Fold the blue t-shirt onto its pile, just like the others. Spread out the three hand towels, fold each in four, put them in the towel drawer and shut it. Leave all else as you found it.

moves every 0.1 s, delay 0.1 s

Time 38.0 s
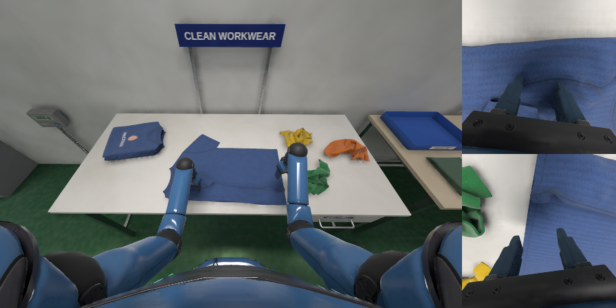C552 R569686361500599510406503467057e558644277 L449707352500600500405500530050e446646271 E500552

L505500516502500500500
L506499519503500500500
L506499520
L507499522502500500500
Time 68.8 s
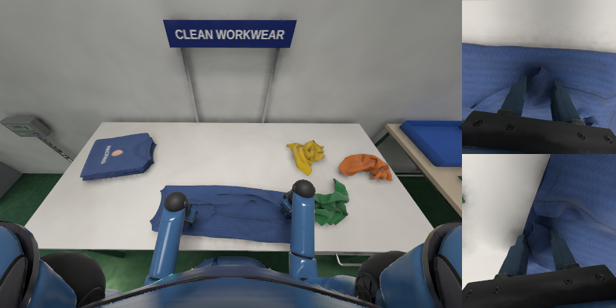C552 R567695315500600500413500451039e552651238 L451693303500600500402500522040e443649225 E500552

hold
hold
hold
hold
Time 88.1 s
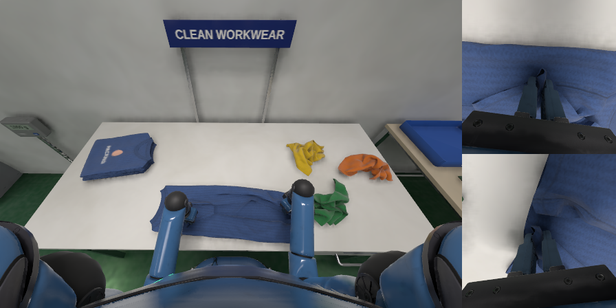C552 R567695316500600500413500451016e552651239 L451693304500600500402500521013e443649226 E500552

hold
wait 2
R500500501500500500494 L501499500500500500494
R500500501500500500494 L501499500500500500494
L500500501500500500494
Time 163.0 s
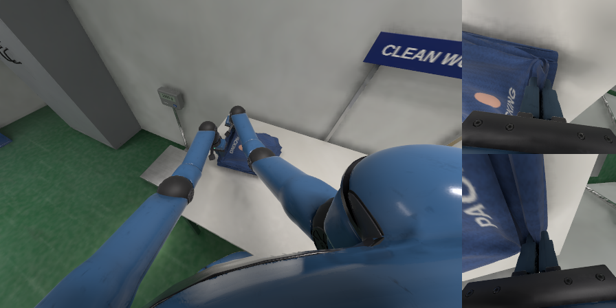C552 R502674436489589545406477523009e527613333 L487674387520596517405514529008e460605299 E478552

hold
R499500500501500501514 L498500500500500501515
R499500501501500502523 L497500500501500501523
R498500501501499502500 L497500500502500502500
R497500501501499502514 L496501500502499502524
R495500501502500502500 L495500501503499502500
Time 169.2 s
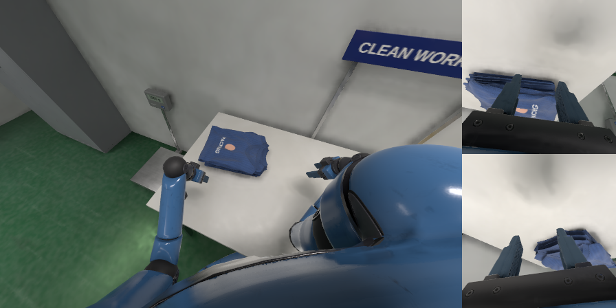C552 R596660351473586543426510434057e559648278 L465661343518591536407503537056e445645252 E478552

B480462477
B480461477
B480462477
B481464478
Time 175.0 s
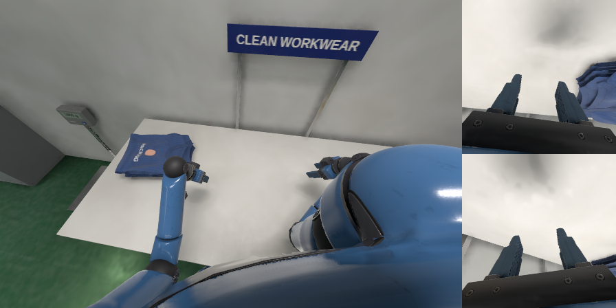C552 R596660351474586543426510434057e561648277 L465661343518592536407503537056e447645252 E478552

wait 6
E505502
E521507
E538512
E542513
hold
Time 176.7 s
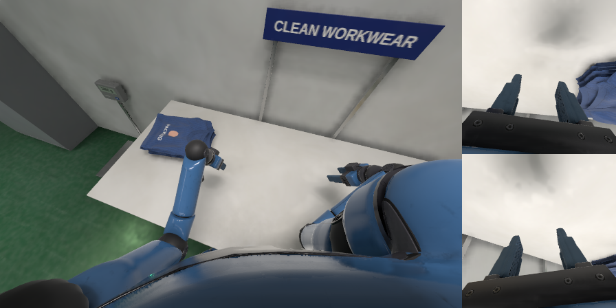C555 R616659334481586547415510448057e569647267 L485659348524592533415503552056e452644262 E488555

B499500498
B496498491
B490496478
B484494464
B478493451
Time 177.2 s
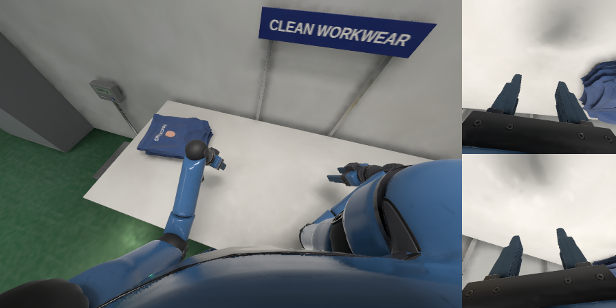C555 R617659333482586547415511448057e570647266 L485660348524592532415504552056e453644261 E488555

B474491441
B471490434
B469490430
B467491428
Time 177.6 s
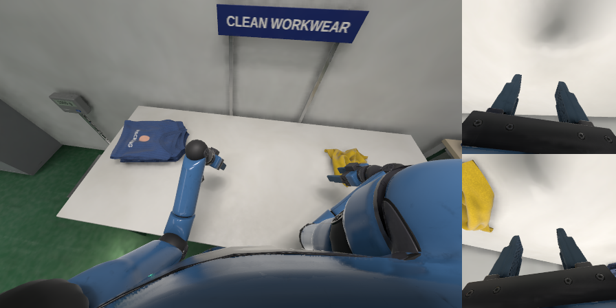C555 R616659334481586547415510448057e568647267 L485659348524592533415503552056e452644262 E488555

B468491430
B471491434
B474491441
B478492450
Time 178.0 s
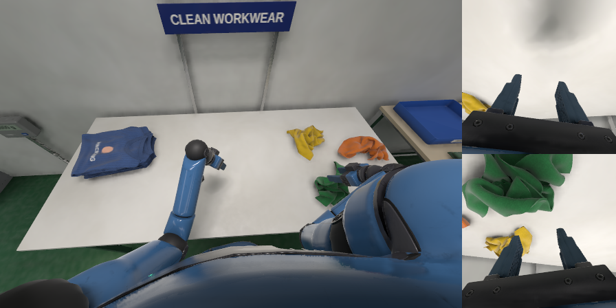C555 R616659334481586547415510448057e570647264 L485659348523592533415503552056e453644262 E488555

B484494462
B490496475
B495498489
B499497498
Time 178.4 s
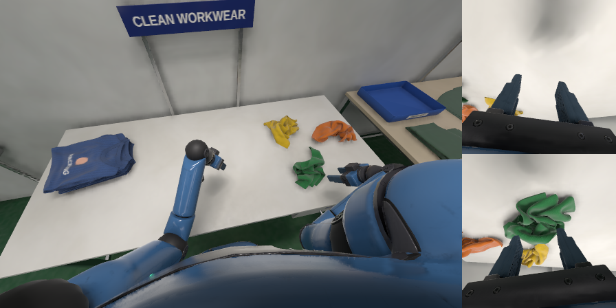C555 R616659334481586547415510448057e568647267 L484659348523592533415503552056e451644262 E488555

B501493501
B500487501
B500482500
B500476500
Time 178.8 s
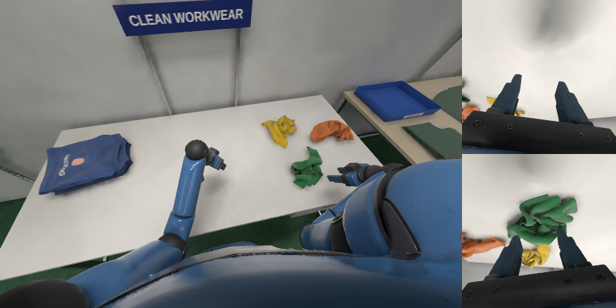C555 R617659334482586547415511448057e570647267 L486660348524591533415504552056e453644261 E488555

B500471500
B500466500
B500463500
B500459501
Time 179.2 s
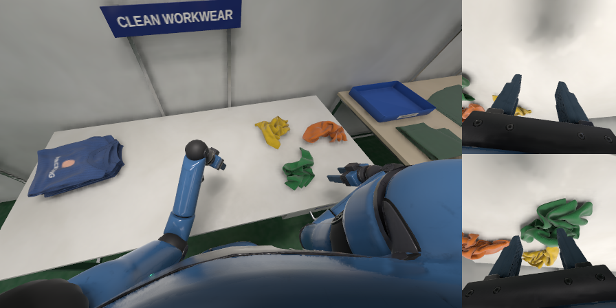C555 R616659334482586547415511448057e569647267 L485659348524591533415503552056e452644262 E488555

B500455501
B500452500
B500450500
B500448500
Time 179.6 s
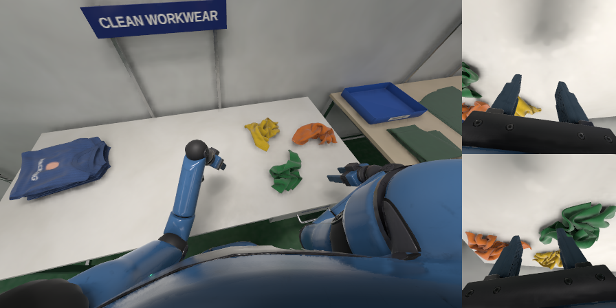C555 R616659334482586547415511448057e569647267 L485659348524591533415503552056e452644262 E488555

B500446500
B500446500
B500446500
B500446500
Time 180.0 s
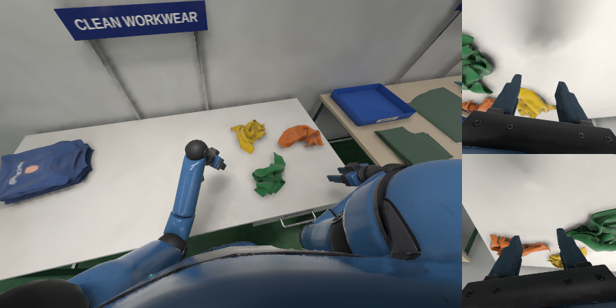C555 R616659334481586547415510448057e569647267 L485659348524592533415503552056e452644262 E488555

B500447500
B500449500
B500451500
B500453500
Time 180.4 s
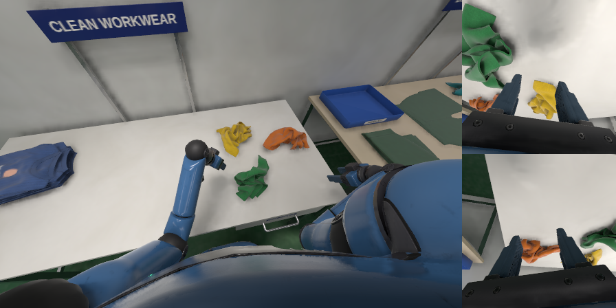C555 R616659334481586547415510448057e568647267 L485659348523592533415503552056e452644262 E488555

B500457500
B500461500
B500464500
B500468500
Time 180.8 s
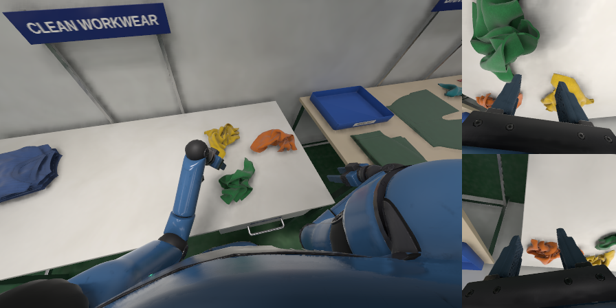C555 R616659334481586547415510448057e568647267 L485659348523592533415503552056e451644262 E488555

B500474500
B500479500
B500484500
B500490500
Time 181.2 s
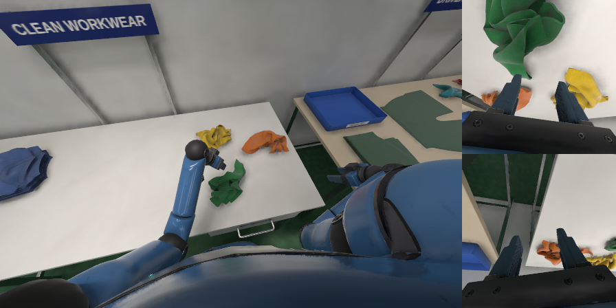C555 R616659334481586547415510448057e568647267 L485659348523592533415503552056e451644261 E488555

B500495500
hold
hold
hold
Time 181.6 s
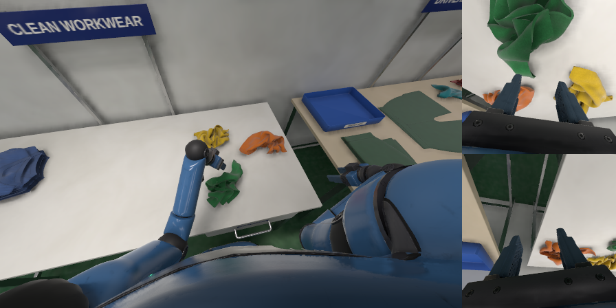C555 R616659334481586547415510448057e568647267 L485659348523592533415503552056e452644262 E488555

hold
hold
R497501499498502501500 L500501498500506502500
R493501499497503501500 L499502496500511503500
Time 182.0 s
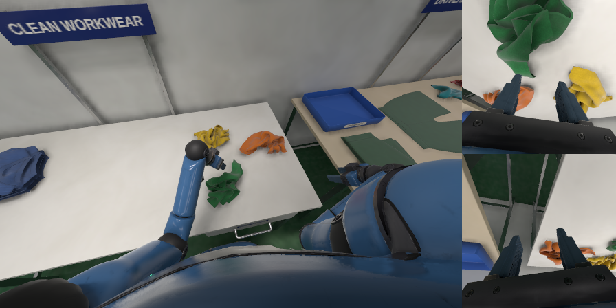C555 R616659334481586547415510448057e569647267 L485659348524592533415503552056e452644262 E488555

R487502499496504501500 L497503494500513504500
R481503498496504501497 L496504491499513504497
R476504498496504501500 L496505489499513504500
R472505498496504502500 L495506487500513504500
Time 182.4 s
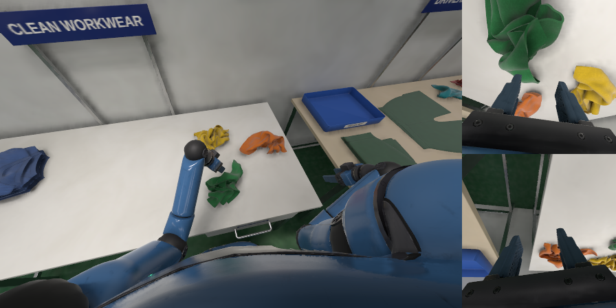C555 R611660333483588543412506452057e565648266 L484661345524593528426499567056e451645261 E488555

R468505497496504502500 L494508485500513504500
R464504496496504502500 L493509483500513504500
R461504496496503502500 L493509483500513504500
R460506496496503502500 L492509482499513504500
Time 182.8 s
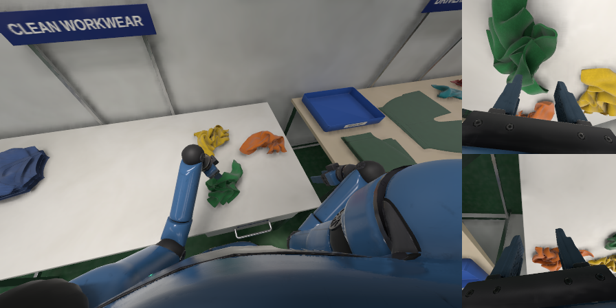C555 R596662332483591539409501458054e557649261 L481664339523594523441495581053e450646257 E488555

R459507496496504502500 L492509482499513504500
R459506497496504502497 L492510482500513504497
R459506497496504502500 L492510482500513504497
R459506496496503502500 L492510481499513504500
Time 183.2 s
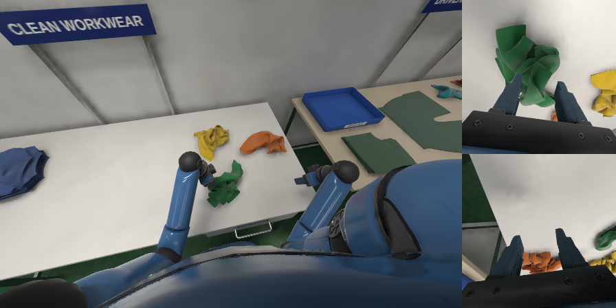C555 R578665331483593534407497463054e549650253 L478669331522596518459492591053e448648251 E488555

R461506496496503502500 L493509482499513504500
R464505497496504502500 L493509484500513504500
R467505497496504502500 L494508485500513504500
R470504497496504502500 L495507487500513504500
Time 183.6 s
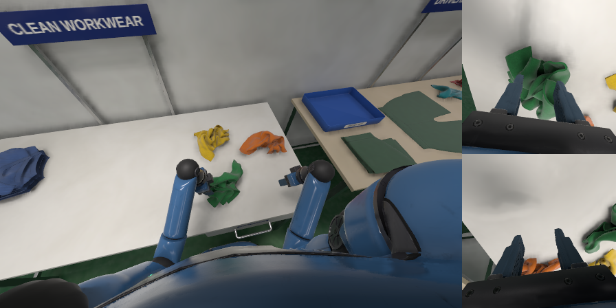C555 R563668330483594529405493468051e546649246 L475672324519597514476491597050e447649245 E488555

R474503498496504502500 L495506489500513504500
R479503498496503502497 L496505491499513504500
R486503498496503502500 L497503493499513504500
R491501499497503502500 L498502496500512504500
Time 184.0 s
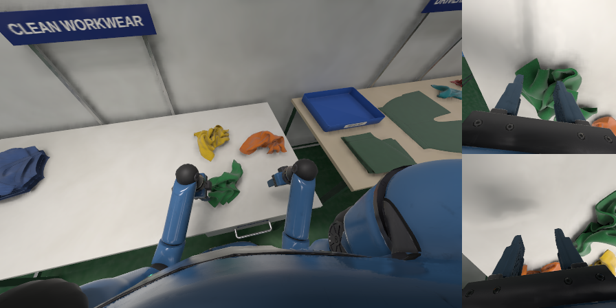C555 R549670328483596524404489476051e547649244 L472676318515598510500490600050e446649241 E488555

R496500500498502501500 L499501498500507503500
hold
hold
hold
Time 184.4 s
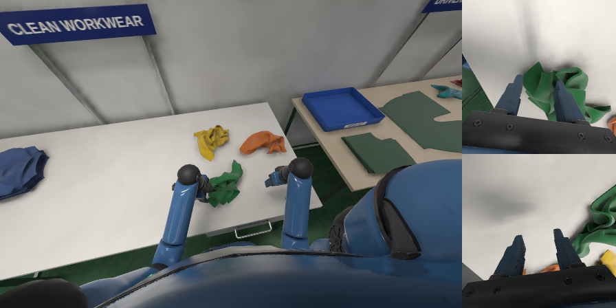C555 R547670328482596521403486479048e548649245 L472676317512599508511491599050e446649241 E488555

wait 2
L500501500499493500497
L500502500498485501500
L501504500498482502500
L502505499498482502500
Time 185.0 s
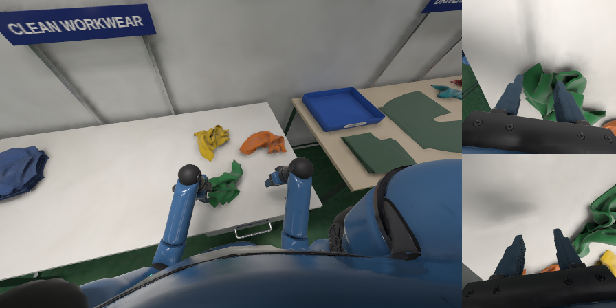C555 R547670328482596521403486479048e548649245 L472677317511599508500492600050e446649241 E488555

L502507499497482501500
L502508500497483501500
L502509500498483501500
L503510499498482501500
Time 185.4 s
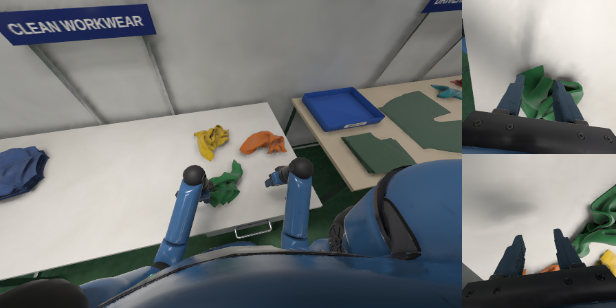C555 R547670328482596521403486479048e548649245 L472680317506600506473496596047e447649242 E488555

L503511499498482501500
L503511500497483502497
L502511500497483502500
L502510500498483501500
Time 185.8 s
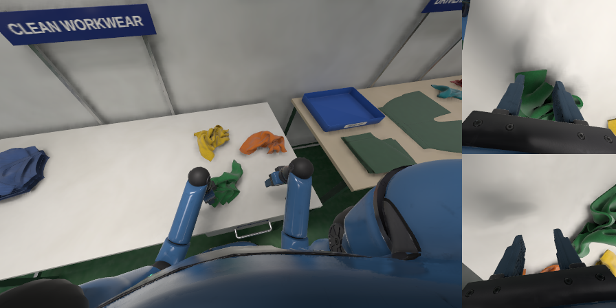C555 R547670328482596521403486479048e548649245 L474685317503600504448498585047e447649242 E488555

L501510499498482501500
L500509499498483501500
L500509499499490501500
L500510500
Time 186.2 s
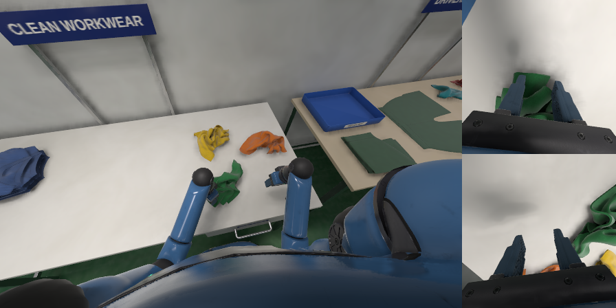C555 R547670328482596521403486479048e548649245 L474689317500600501427500569044e448649243 E488555

L500510499
L500509500
L500507500
L500506500
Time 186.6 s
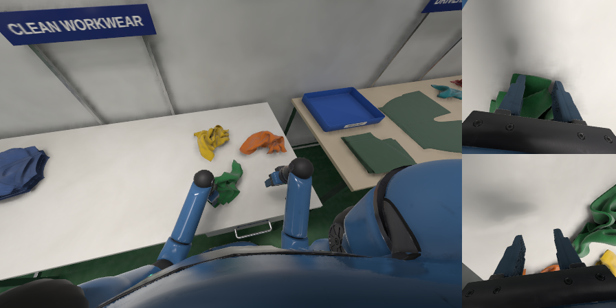C555 R547670328482596521403486479048e548649245 L474693317500600500425499567044e447649243 E488555

hold
hold
hold
L498505500500500501495
L497505500500500501490
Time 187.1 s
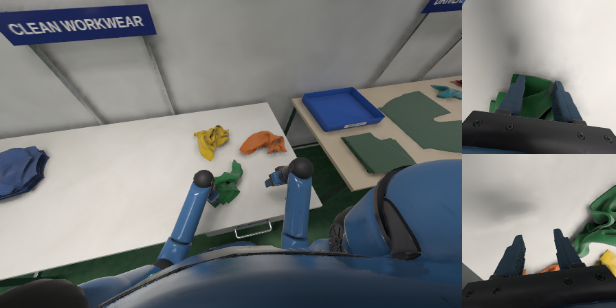C555 R547670328482596521403486479048e548649245 L474694317501600500425500567043e447649243 E488555

L496505500500500501490
L496505500500500501490
L495505500500500501492
L495505500500500502490
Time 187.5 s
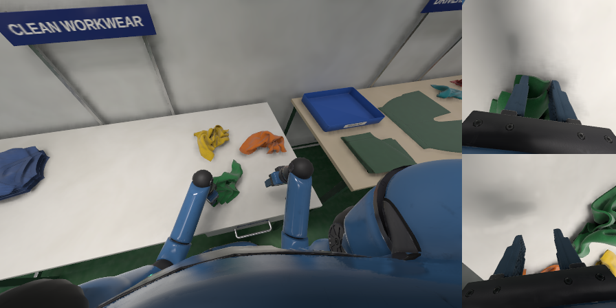C555 R547670328482596521403486479048e548649245 L474694317501600500426501567034e447649243 E488555

L495505500500500502490
L495505500
L495505500
L495505500
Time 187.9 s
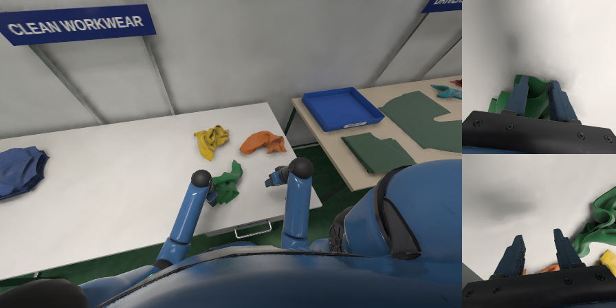C555 R547670328482596521403486479048e548649245 L472694317501600500425501567034e447649243 E488555

L494505500
L495505500500500501490
L496505500500500501490
L497505500500500502490
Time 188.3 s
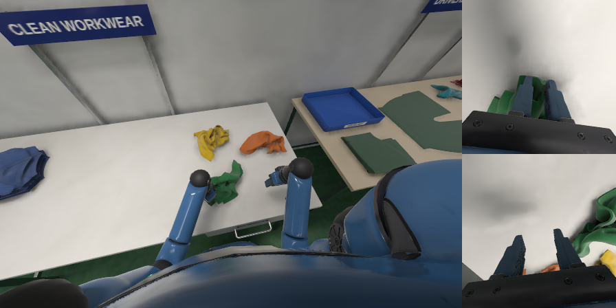C555 R547670328482596521403486479048e548649245 L471694317501600500426501567023e447649242 E488555

L498505500500500502492
L498505500500500501493
L498505500500500501495
L498505500499500501495
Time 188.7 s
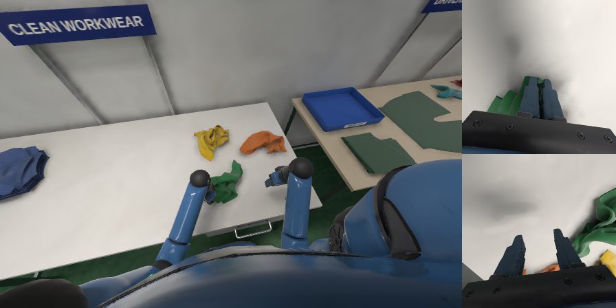C555 R547670328482596521403486479048e548649245 L471694318501600501426500567009e446649242 E488555

hold
hold
L498501499
L496497499
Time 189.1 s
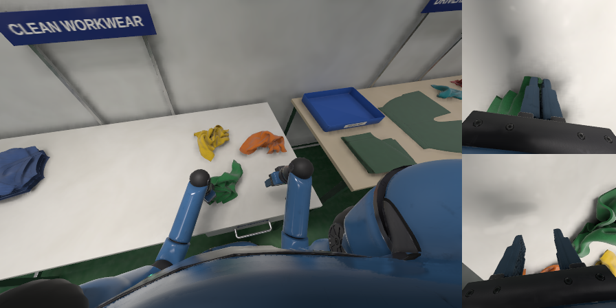C555 R547670328482596521403486479048e548649245 L471694317501600500426501567007e447649243 E488555

L495492498
L494488497
L492489497501496500500
L490491496502493499500
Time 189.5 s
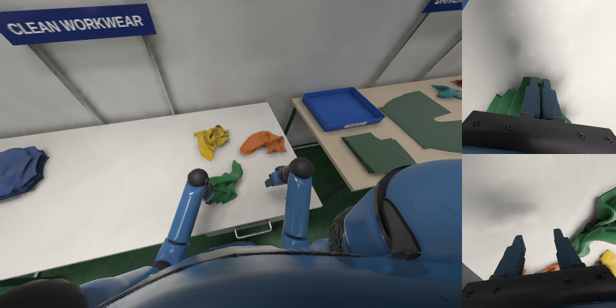C555 R547670328482596521403486479048e548649245 L469691316500600500425500567007e446649241 E488555

L486492494502491499500
L482492494502491499500
L479492493502491499500
L477493492502491499500
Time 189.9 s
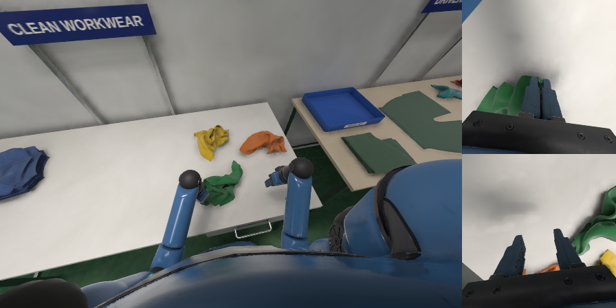C555 R547670328482596521403486479048e548649245 L463687314502600503418500557007e445650237 E488555

L476493492502491499500
L475493492502491499500
L476494492502491499500
L478495493502491499500
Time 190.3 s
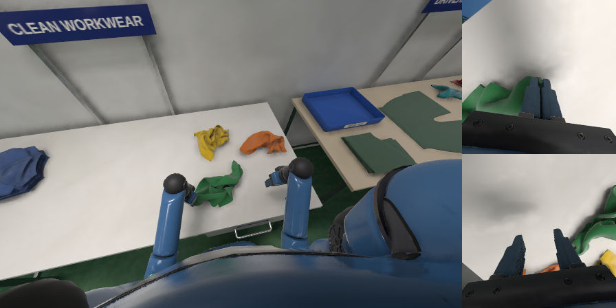C555 R547670328482596521403486479048e548649245 L452684311504600506411500545007e443650231 E488555

L481496494502490499500
L484496495502490499500
L488497496501491499500
L493499498501492499500
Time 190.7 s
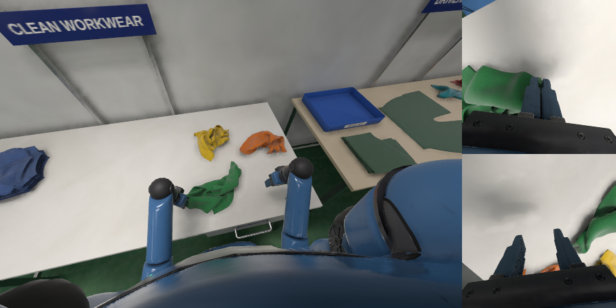C555 R547670328482596521403486479048e548649245 L444682308505599510405501532006e444650227 E488555

L497500499501494500500
hold
hold
hold
